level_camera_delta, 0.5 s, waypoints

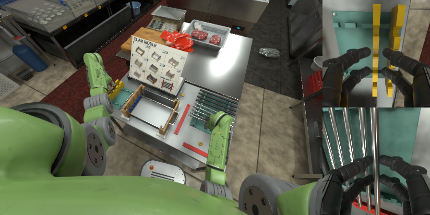R 328 745 306, 17 93 34, -41 38 -83, 7, tips 18 -11 146, 18 12 146, -18 12 146, -18 -11 147. L -378 690 554, 0 100 1, -89 0 45, 17, tips 18 17 146, 18 -17 147, -18 -17 147, -18 17 146. Base. Head 13 60. Camera 789, 0 87 50, 100 0 0

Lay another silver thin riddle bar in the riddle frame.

R397422541500500500493t500507497i500488495m500488495r500511496 L500500500500500500501t500500500i500500500m500500500r500500500 B500500500 E499499
